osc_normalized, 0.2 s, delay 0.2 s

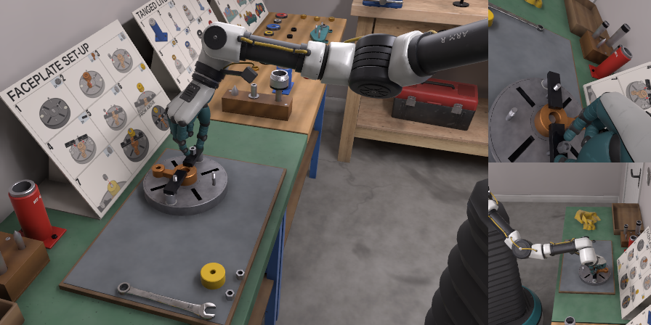R 475 -548 91, 0 0 -100, 83 55 0, 9, tips 15 30 124, 15 65 126, 6 44 70, -10 40 63, -22 40 58. Base. Camera 520 268 633, -15 -80 -58, -98 19 0

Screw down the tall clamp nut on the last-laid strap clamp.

[0.005, 0.007, 0.000, 0.002, -0.002, 0.035, 0.80, 0.000, 0.000, 0.000, 0.000, 0.000, 0.000, -0.001, -0.002, 0.009, 0.000, 0.001, 0.006, 0.000, 0.000, 0.000, 0.000, 0.000, 0.000]
